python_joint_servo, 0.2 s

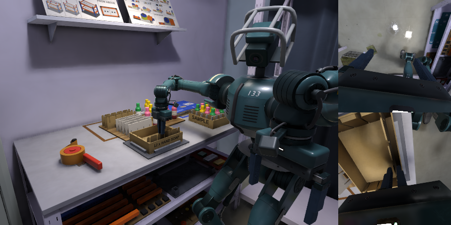R joints 94 75 -92 128 -89 91 38, 350 -298 102, 1 -1 -100, -25 97 -1, 13. L joints -24 122 28 95 119 -88 19, 426 406 239, 0 0 -100, 0 -100 0, 110. Torso joints 325. Base. Camera 774 610 512, -44 -85 -29, -89 46 0
right.servo_j([1.632, 1.308, -1.601, 2.226, -1.552, 1.583, 0.666])
right.gripper.move(0.013)
left.servo_j([-0.421, 2.129, 0.490, 1.662, 2.073, -1.530, 0.333])
left.gripper.move(0.110)
torso.move(0.325)
base.move(0.000, 0.000, 0.000)

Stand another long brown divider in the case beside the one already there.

right.servo_j([1.673, 1.333, -1.561, 2.193, -1.503, 1.646, 0.610])
